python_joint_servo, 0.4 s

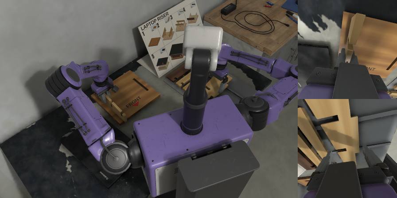R joints 75 76 96 112 -58 -99 132, 440 -320 59, -5 13 -99, -92 -40 -1, 94. L joints 127 22 25 92 -30 -58 72, 543 216 58, 0 0 -100, 41 -91 0, 16. Torso joints 650. Base. Camera -364 242 1113, 61 -17 -77, -31 -95 -4
right.servo_j([1.312, 1.324, 1.682, 1.958, -1.020, -1.720, 2.302])
right.gripper.move(0.094)
left.servo_j([2.208, 0.382, 0.441, 1.601, -0.528, -1.006, 1.251])
left.gripper.move(0.016)
torso.move(0.650)
base.move(0.000, 0.000, 0.000)

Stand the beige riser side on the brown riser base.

right.servo_j([1.282, 1.316, 1.663, 1.944, -1.069, -1.665, 2.270])
left.servo_j([2.212, 0.394, 0.449, 1.615, -0.547, -1.009, 1.268])
left.gripper.move(0.042)
